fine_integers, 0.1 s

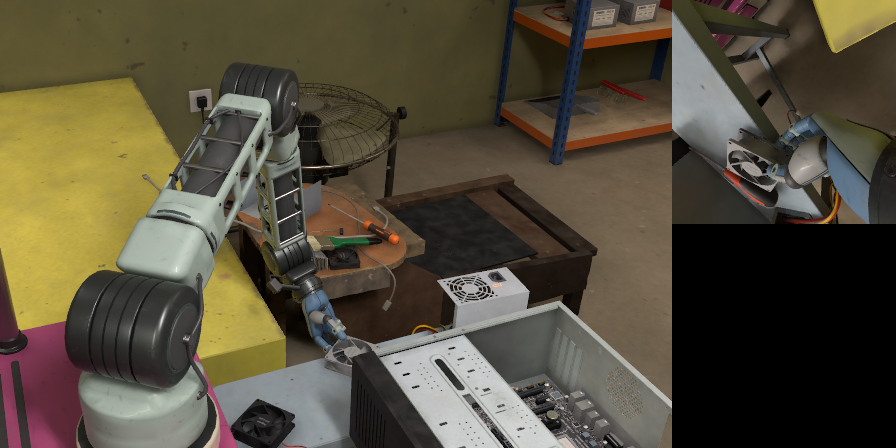R 678 223 453, 32 -95 -4, -2 3 -100, 19, tips 14 25 104, 20 56 105, 6 56 105, -9 36 47, -18 35 43. Camera 160 -904 1453, 35 79 -51, 92 -40 2
67814,22283,45330,-3532,20863,-20152,1890,1361,2470,10405,2005,5620,10540,566,5620,10546,-876,3564,4714,-1838,3522,4297

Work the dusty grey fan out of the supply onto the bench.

67827,22272,45324,-3531,20870,-20144,2696,1261,1570,10505,2005,6320,10540,565,6320,10546,-876,3364,5414,-1838,3422,4796
